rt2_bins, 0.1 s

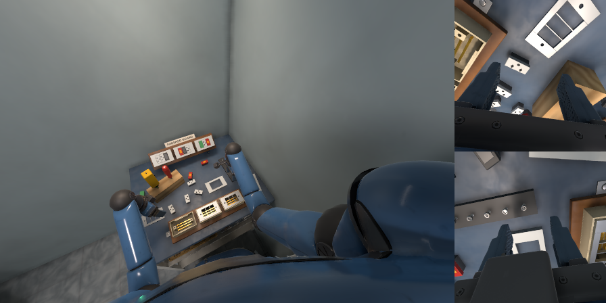R 533 -177 73, -1 1 -100, -98 -20 1, 54. L 437 236 108, 15 -17 -97, 76 65 0, 78. Base. Camera 104 -22 851, 60 -18 -78, -28 -96 0

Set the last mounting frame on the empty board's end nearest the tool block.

0 143 128 126 128 128 128 196 129 136 120 136 133 107 44 128 128 128
